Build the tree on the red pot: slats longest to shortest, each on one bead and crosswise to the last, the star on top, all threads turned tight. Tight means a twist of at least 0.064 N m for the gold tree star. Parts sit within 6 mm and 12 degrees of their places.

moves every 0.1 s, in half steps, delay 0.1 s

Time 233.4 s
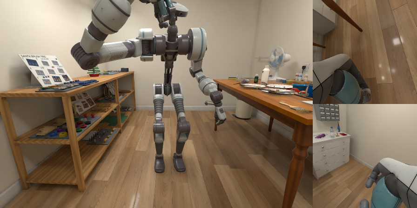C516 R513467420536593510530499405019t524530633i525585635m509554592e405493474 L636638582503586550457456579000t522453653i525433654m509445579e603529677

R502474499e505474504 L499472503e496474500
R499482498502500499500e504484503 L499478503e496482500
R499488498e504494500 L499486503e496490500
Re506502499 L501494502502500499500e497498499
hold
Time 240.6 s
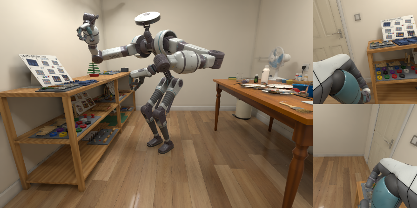C516 R366463583532593480446500416019t524530633i525585635m509554592e339489700 L461543508468588535594525522000t522453653i525432655m509445579e603501544

L451424511501510502500e444558481
L450420514500510500500e425576480
L447412516501510497500e406578475
L442406519501510497500e388570468
L442406519501512497500e394534461
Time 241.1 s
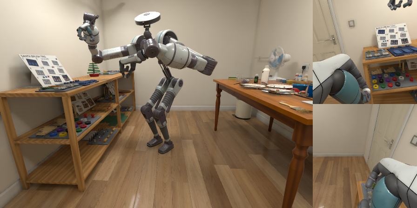C516 R367463583532593480446500416019t524530633i525585635m509554592e339489700 L448521511472588539596524514000t522453653i525432655m509445579e586514537

L443408518500512496500e406496454
L446406518500512496500
L444404519499512498500
L443402520499510498500
L443404520501510497500
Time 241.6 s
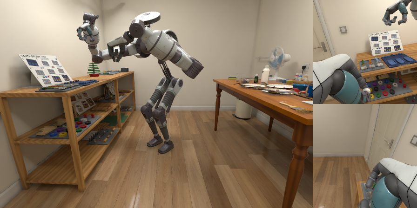C516 R366463583532593480446500416019t524530633i525585635m509554592e339489700 L433496517479589541598521504000t522453653i525432655m509445579e559515525

L443404520501510497500
L443404520499512498500
L443404520499512498500
L444408519499510498500e409436477
L454424516499508498500e433438482
